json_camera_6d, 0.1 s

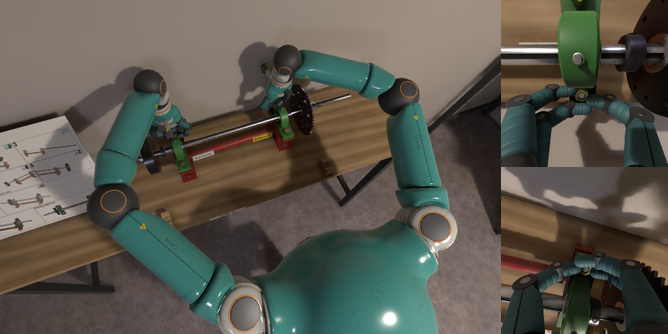R 75 -209 924, -8 27 96, 78 -59 23, 1, tips 0 -13 130, 12 -4 125, -12 15 132. L -243 -100 873, -1 41 91, -96 26 -13, 1, tips 0 11 130, 12 -18 132, -12 3 126. Base. Camera 841, 1 -42 -91
{"right": {"position": [0.075, -0.209, 0.924], "rotation": [-0.625, -0.764, 0.161, 0.777, -0.587, 0.226], "gripper": 0.001, "thumb": [0.000, -0.013, 0.130], "index": [0.012, -0.004, 0.125], "middle": [-0.012, 0.015, 0.132]}, "left": {"position": [-0.243, -0.100, 0.873], "rotation": [0.289, 0.873, -0.393, -0.957, 0.260, -0.126], "gripper": 0.001, "thumb": [0.000, 0.011, 0.130], "index": [0.012, -0.018, 0.132], "middle": [-0.012, 0.003, 0.126]}, "base": [0.000, 0.000, 0.000]}

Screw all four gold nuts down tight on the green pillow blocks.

{"right": {"position": [0.076, -0.210, 0.925], "rotation": [-0.623, -0.765, 0.162, 0.778, -0.586, 0.226], "gripper": 0.002, "thumb": [0.000, -0.014, 0.130], "index": [0.012, -0.003, 0.125], "middle": [-0.012, 0.016, 0.132]}, "left": {"position": [-0.241, -0.101, 0.874], "rotation": [0.281, 0.875, -0.395, -0.960, 0.253, -0.123], "gripper": 0.002, "thumb": [0.000, 0.012, 0.130], "index": [0.012, -0.019, 0.132], "middle": [-0.012, 0.001, 0.126]}, "base": [0.000, 0.000, 0.000]}
